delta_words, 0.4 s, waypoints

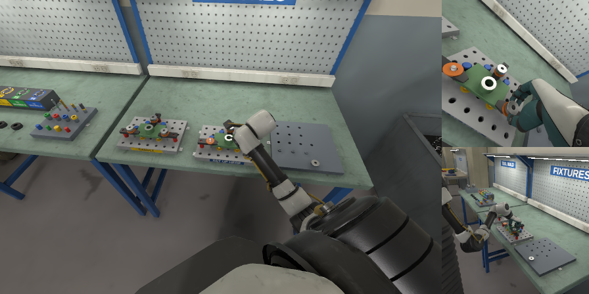R 113 586 521, -1 100 0, 7 0 100, 23, tips 14 27 124, 24 66 126, 6 64 125, -10 41 57, -21 40 52. Base. Head -30 50. Camera 1535, 0 77 64, 100 0 0

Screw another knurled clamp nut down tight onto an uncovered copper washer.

R left 2 cw 47 close 14t505517495i498491498m500491496r500500500l500501499 B500499500 E501500
